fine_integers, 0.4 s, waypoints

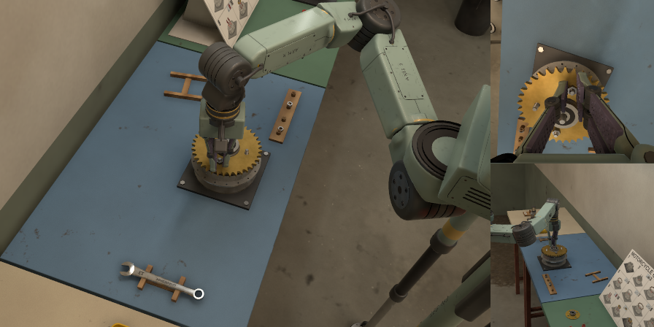R 618 55 104, 0 0 -100, 89 45 0, 12. Base. Camera 337 621 903, 23 -57 -79, -89 -46 8
61789,5507,10430,-16500,-26695,32,1186,0,0,0

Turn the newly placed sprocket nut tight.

62008,5519,10526,-22315,-22049,17,2207,4,5,1
